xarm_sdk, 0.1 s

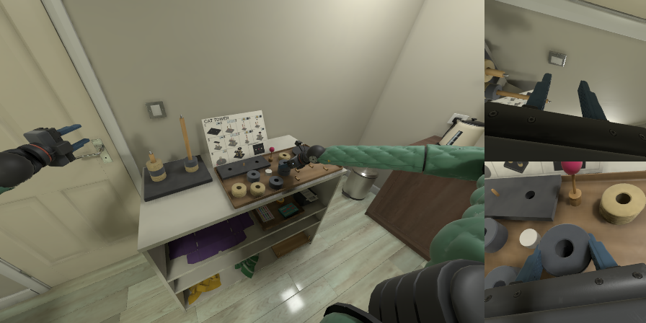R 754 -550 921, 70 26 -67, 35 -94 0, 63. L 840 295 1221, 90 -43 0, 0 0 100, 44. Base. Head -22 34. Camera 142 -35 1464, 76 -31 -57, -38 -93 0
right.set_servo_cartesian([753.6, -550.0, 921.1, -179.8, -48.0, 20.1])
right.set_gripper_position(490)
left.set_servo_cartesian([840.0, 294.6, 1220.7, 90.1, -0.1, 64.4])
left.set_gripper_position(336)
base.move(0.0, 0.0, 0.0)
head.move(-22.2, 34.1)

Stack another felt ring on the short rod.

right.set_servo_cartesian([753.2, -549.1, 921.1, -179.7, -47.9, 20.0])
right.set_gripper_position(413)
left.set_servo_cartesian([839.9, 294.6, 1220.8, 90.0, -0.1, 64.4])
head.move(-22.1, 34.1)
